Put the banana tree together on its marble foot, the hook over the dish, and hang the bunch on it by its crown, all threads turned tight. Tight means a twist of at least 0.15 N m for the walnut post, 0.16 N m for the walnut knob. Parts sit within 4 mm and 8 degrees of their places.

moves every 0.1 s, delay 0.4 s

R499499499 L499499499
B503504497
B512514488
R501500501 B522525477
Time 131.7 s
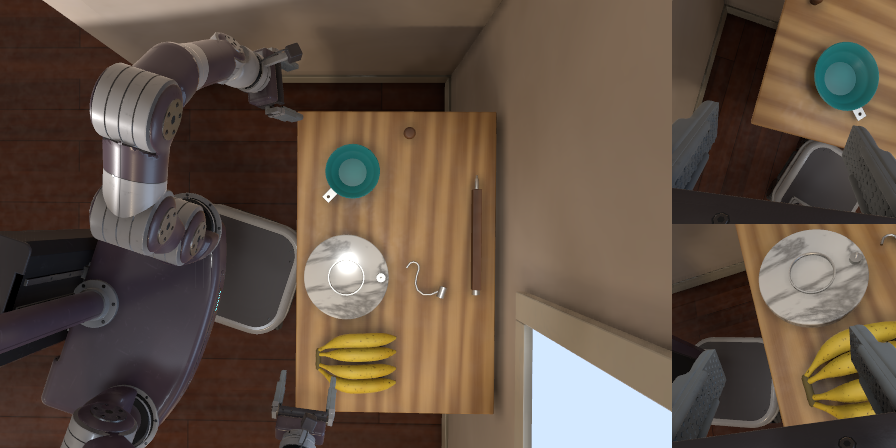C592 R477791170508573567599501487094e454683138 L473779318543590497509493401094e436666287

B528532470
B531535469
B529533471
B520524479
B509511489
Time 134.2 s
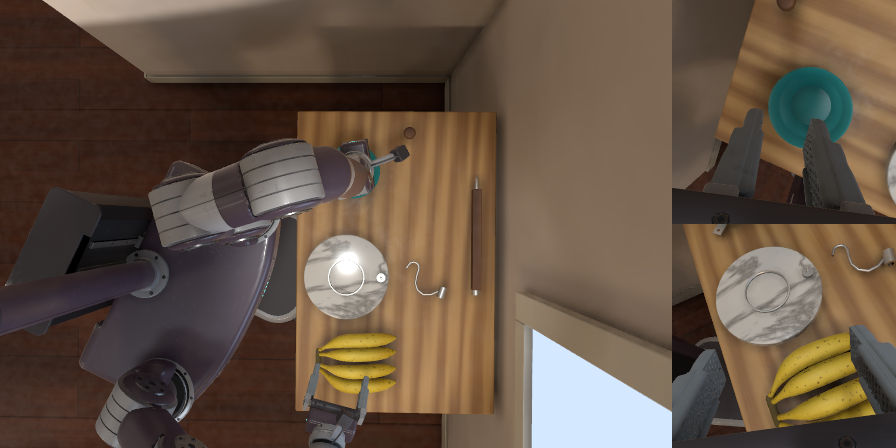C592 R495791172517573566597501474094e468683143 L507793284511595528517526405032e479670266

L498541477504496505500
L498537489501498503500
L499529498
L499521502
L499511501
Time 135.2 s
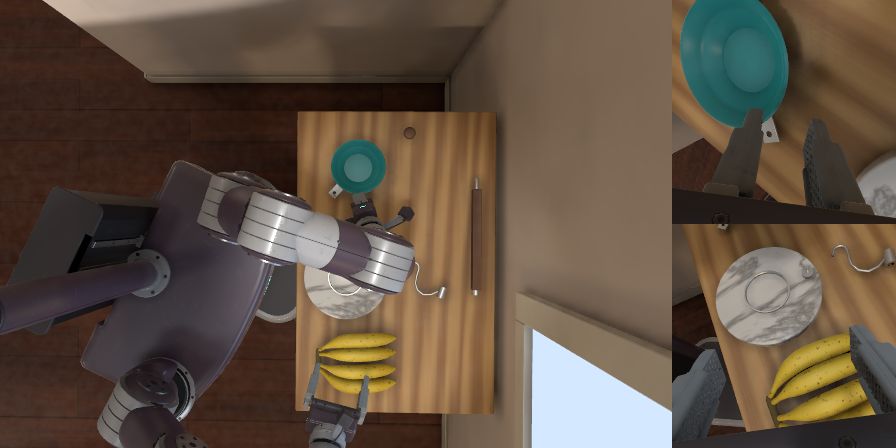C592 R495791172517573566597501474094e467683143 L506828263488589545523546415032e510708238

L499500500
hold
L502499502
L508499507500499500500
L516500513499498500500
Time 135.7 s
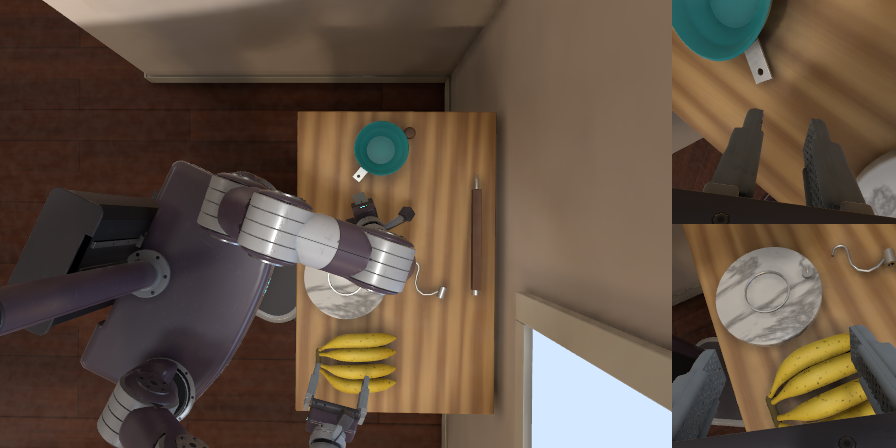C592 R495791172517573566597501474094e468683143 L506828263488588545523547415032e510708238

L524500519499497500500
L529500523500497499500
L531500524500496499500
L527499520
L518499514501498500500
L510499508
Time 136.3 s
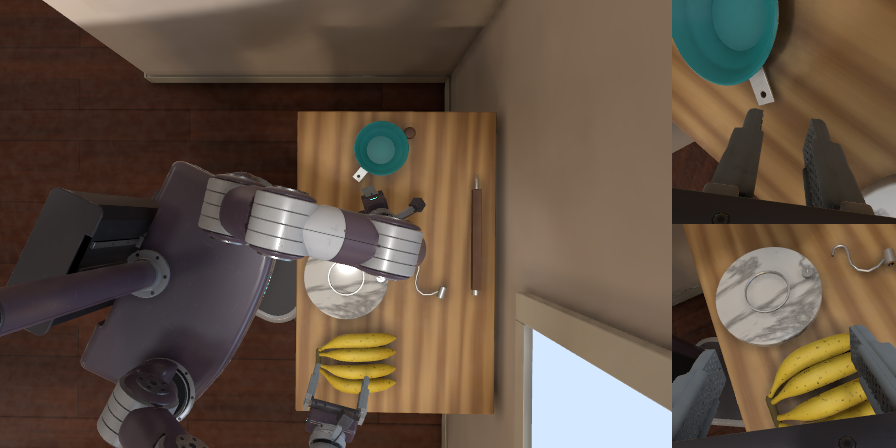C592 R495791172517573566597501474094e468683143 L513828268486589544525546415032e515708245

L504499503
hold
hold
hold
hold
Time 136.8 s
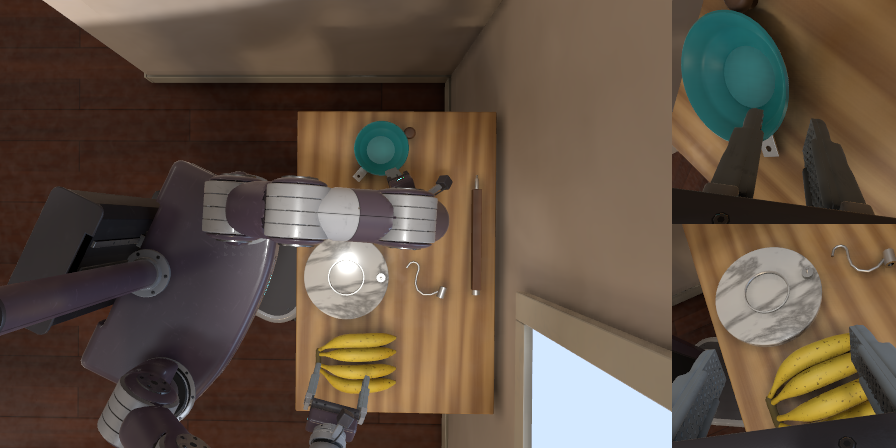C592 R495791172517573566597501474094e467683143 L526829278484589543530546416032e520710254

L498498500
hold
hold
hold
L497507503
L496515507
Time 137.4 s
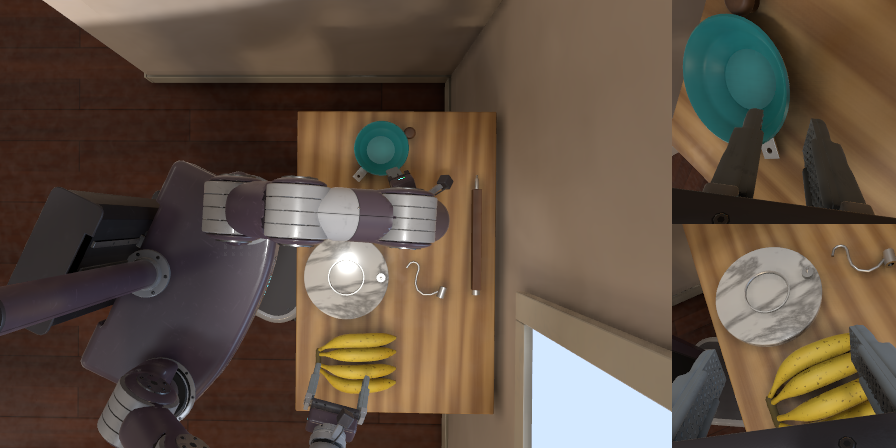C592 R495791172517573566597501474094e468683143 L526828278484589543530546416032e520709254

L496519509500501499500
L495521510
L496518509
L497513507
L497506503
hold
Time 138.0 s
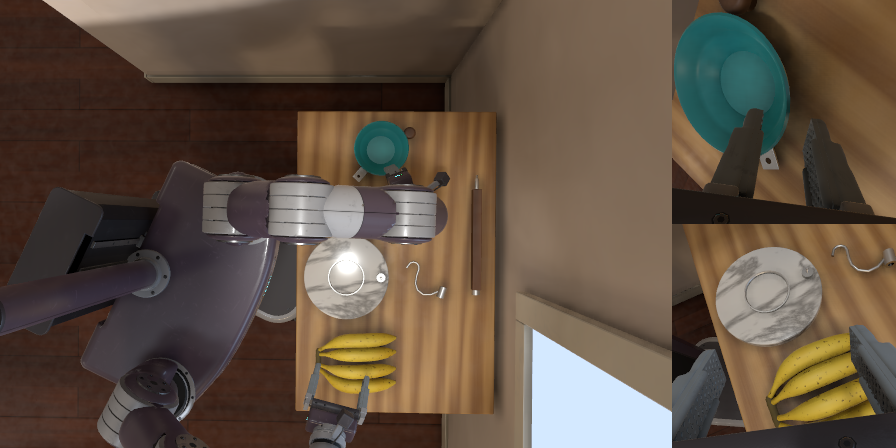C592 R495791172517573566597501474094e467683143 L525834280485589544529546416032e521715256

hold
L499499500500500500468
hold
hold
hold
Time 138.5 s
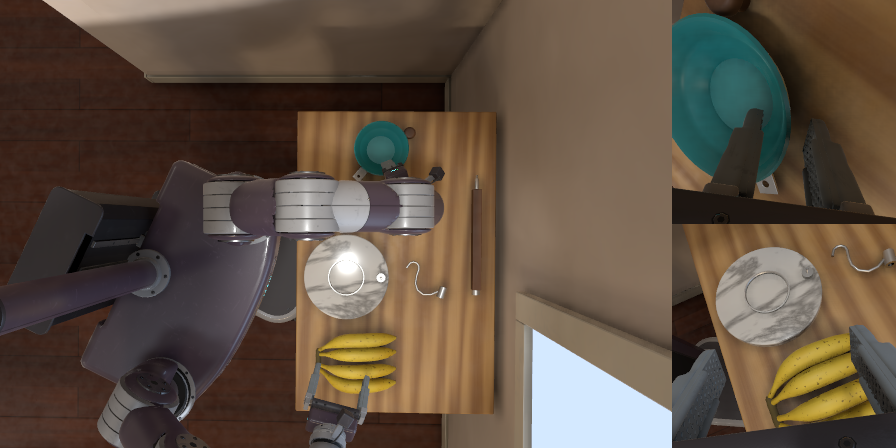C592 R495791172517573566597501474094e468683143 L524841284485589544529546416032e521721259

hold
hold
L499491500
L499483499500501500500
L499477498500506500500
L498475496500514501500
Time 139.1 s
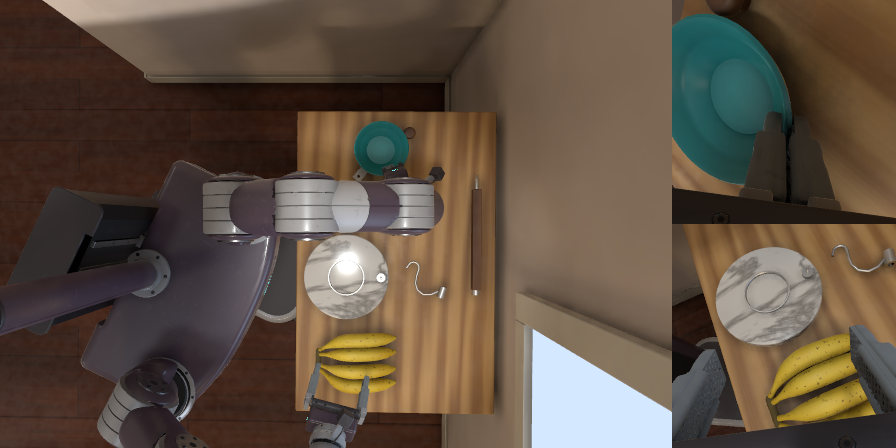C592 R495791172517573566597501474094e468683143 L524840284485589544529546416007e521721259

L497483492501525502500
L498492489502534502500
L498496486501539501500
L497497484501540502500
L497497484501540502500
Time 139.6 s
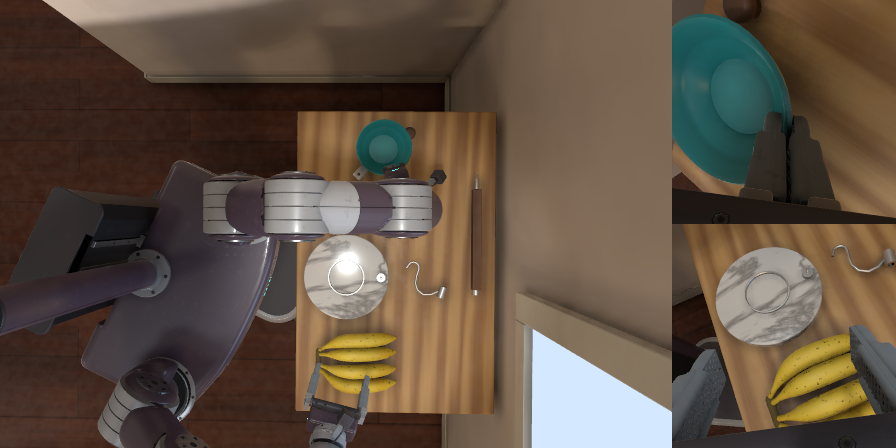C592 R495791172517573566597501474094e468683143 L524832283490589544520546413007e518712257

L497497483500540502500
L496497482500540502500
L495497481500540502500
L495496479500540502500e490496505
Re501500499 L494496478500540503500e501496507
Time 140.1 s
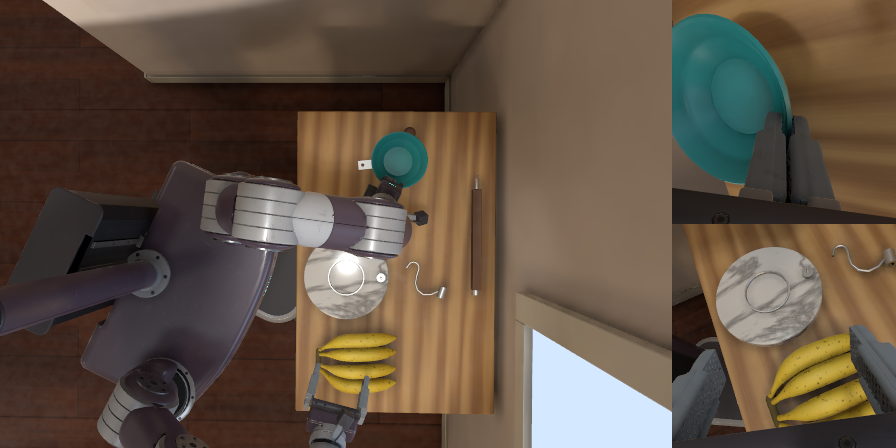C592 R495791172516573566597501474094e468683143 L523829275521588543455548425006e507709250

L493497477499540503500e502497510
L493497477499540503500e499497513
L492496477499540502500
L491496477498539502500
L491496477498539502500
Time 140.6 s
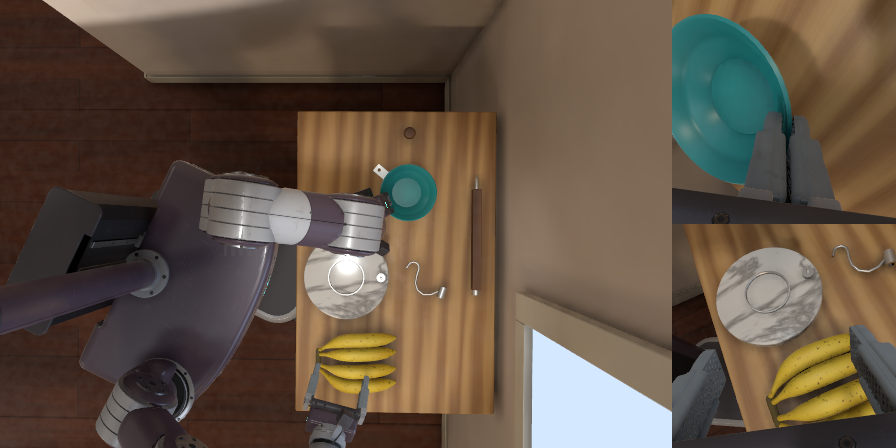C592 R495791172517573566597501474094e468683143 L521827263542589518413545480006e501707252

L491496478498540502500
L490496479498540502500
L490496480498539501500
L490496481498540501500
L490496483497540501500
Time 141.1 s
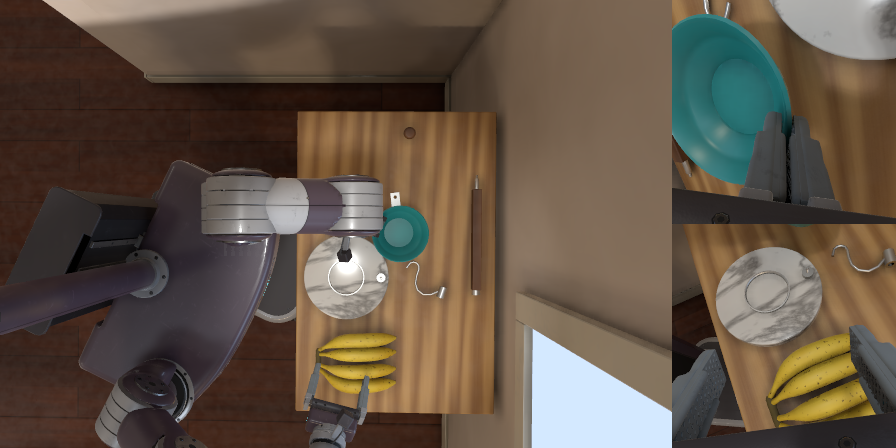C592 R495791172517573566597501474094e468683143 L516826250538591485422541547007e500705259

L490497484497540501500
L490497485497539501500
L490497486497539501500
L491498488497538501500
L493504491498531500500
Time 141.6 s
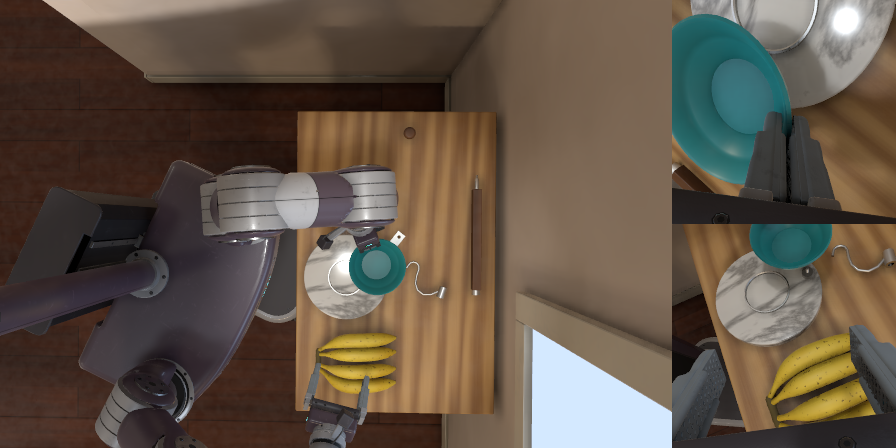C592 R495791172517573566597501474094e468683143 L510824238513591461475541588006e506703262

L495511494498522500500
L497514497499511500500
L499515499
L499509500
hold
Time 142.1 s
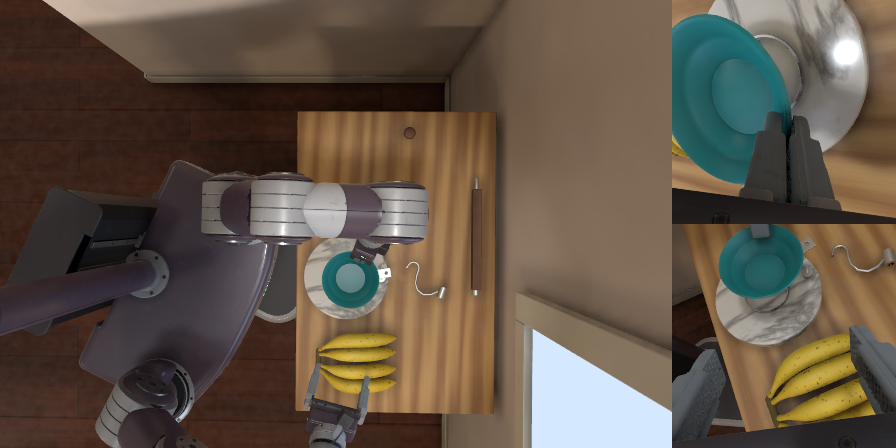C592 R495791172517573566597501474094e468683143 L505825231481589459538545581006e517704255

hold
hold
hold
L500501499499500500500
L500503499
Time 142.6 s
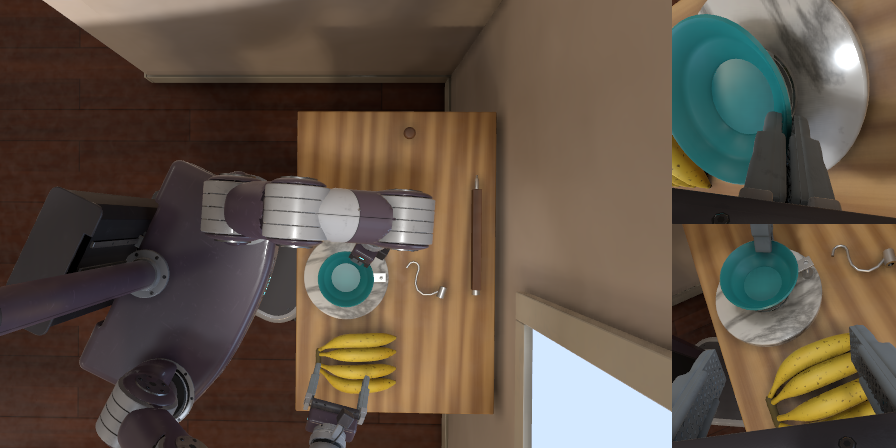C592 R495791172517573566597501474094e468683143 L504831230477589461545546577007e519710254

L499504499
L499504499
L499504500
L499504500
L499505500
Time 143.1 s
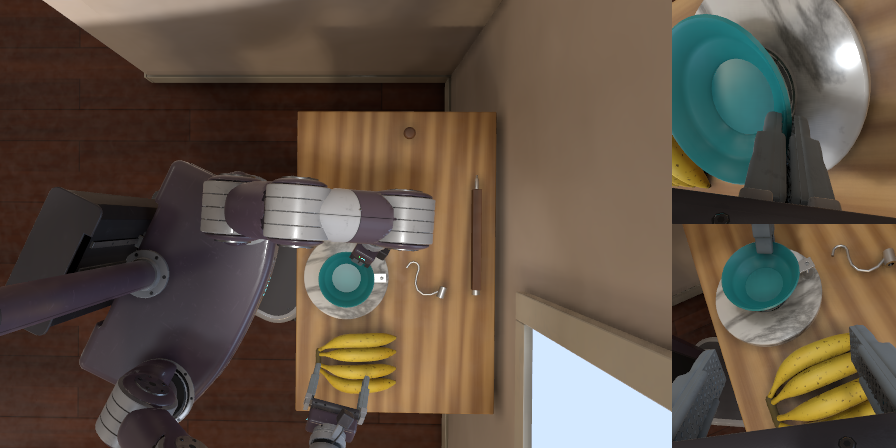C592 R495791172517573566597501474094e468683143 L505832230477589460545546576007e519711254

L499505500
L499503500
L499502500
L499501500
L499501500
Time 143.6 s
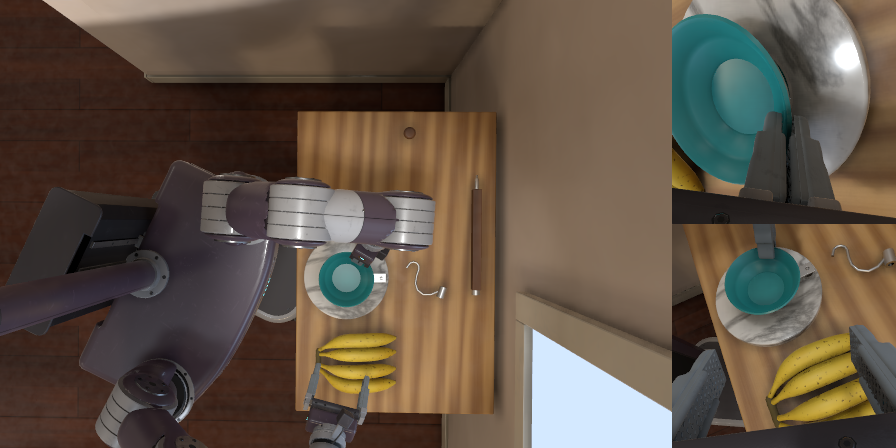C592 R495791172517573566597501474094e468683143 L505835229477589460545546576007e520714253

L499501500
L499499500
hold
hold
hold
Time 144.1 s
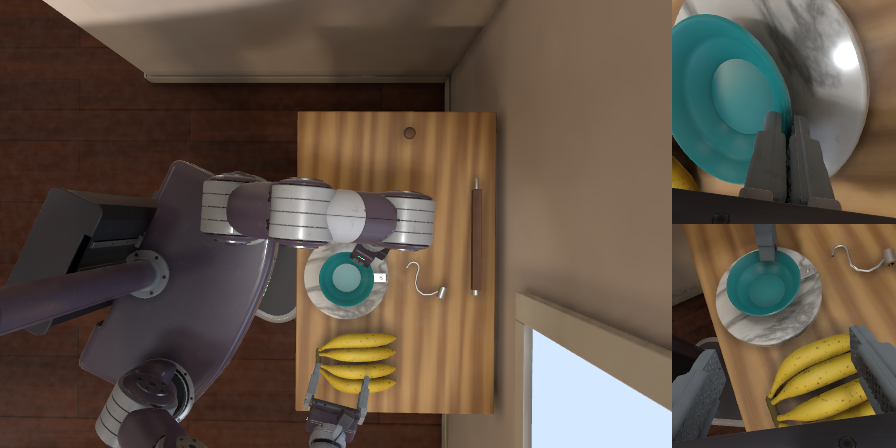C592 R495791172517573566597501474094e468683143 L505836229477589460545546576007e520716253

hold
hold
L499499500500500500519
L499499500500501500500
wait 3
L500495502
